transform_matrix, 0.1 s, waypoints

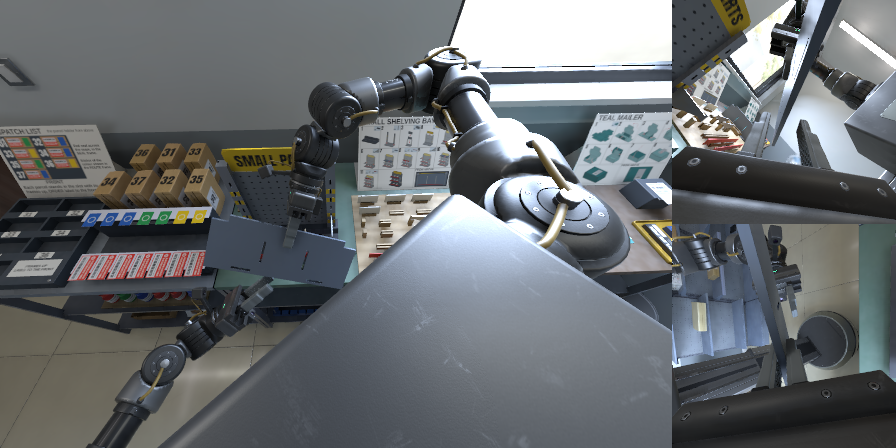R 372 -137 342, -26 64 -73, 72 -37 -58, 8. L 355 -48 262, -15 -91 38, -72 36 59, 36. Base. Head -41 56. Camera 105 -45 795, 42 -37 -83, -65 -76 0
right matrix: 0.640 0.723 -0.260 0.372 0.677 -0.370 0.637 -0.137 0.364 -0.583 -0.726 0.342; gripper: 0.008
left matrix: 0.674 -0.724 -0.146 0.355 0.191 0.362 -0.912 -0.048 0.713 0.588 0.382 0.262; gripper: 0.036
base: 0.000 0.000 0.000
head: -0.714 0.974

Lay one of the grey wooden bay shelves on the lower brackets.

right matrix: 0.635 0.727 -0.261 0.372 0.678 -0.363 0.638 -0.139 0.369 -0.583 -0.724 0.343; gripper: 0.000
left matrix: 0.675 -0.724 -0.143 0.354 0.190 0.358 -0.914 -0.050 0.713 0.590 0.379 0.263
base: 0.000 0.000 0.001
head: -0.710 0.974
